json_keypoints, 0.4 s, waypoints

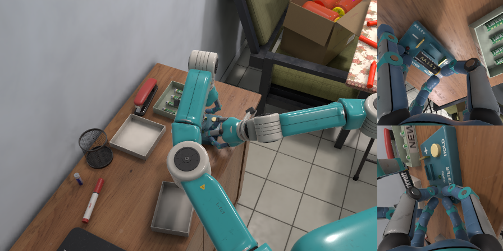R 577 196 40, 60 49 -63, -80 26 -55, 13, tips 0 -13 123, 13 0 123, 0 13 123, -13 0 123. L 647 197 70, 7 -3 -100, 51 86 1, 9, tips 0 11 112, 85 0 117, 0 -11 111, -85 0 117. Camera -47 456 926, 60 -18 -78, -33 -94 -4
{"right": {"points": [505.6, 136.6, 115.8, 590.3, 191.4, 48.8, 564.0, 199.9, 30.6], "thumb": [0.0, -13.3, 123.3], "index": [13.4, 0.0, 123.0], "middle": [0.0, 13.2, 123.0], "ring": [-12.8, 0.0, 122.7]}, "left": {"points": [638.1, 201.0, 189.8, 654.3, 209.1, 70.3, 639.6, 184.6, 70.1], "thumb": [0.0, 10.9, 111.5], "index": [85.4, 0.0, 117.3], "middle": [0.0, -11.1, 111.0], "ring": [-85.4, 0.0, 117.3]}}

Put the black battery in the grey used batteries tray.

{"right": {"points": [506.1, 136.7, 111.9, 593.3, 190.4, 46.4, 561.7, 200.5, 24.6], "thumb": [0.0, -12.8, 123.5], "index": [19.3, 0.0, 125.6], "middle": [0.0, 19.4, 125.7], "ring": [-13.1, 0.0, 122.9]}, "left": {"points": [638.8, 229.3, 205.4, 652.2, 233.9, 85.9, 641.0, 217.3, 85.6], "thumb": [0.0, 2.6, 105.4], "index": [85.4, 0.0, 117.5], "middle": [0.0, 1.0, 102.0], "ring": [-85.4, 0.0, 117.5]}}
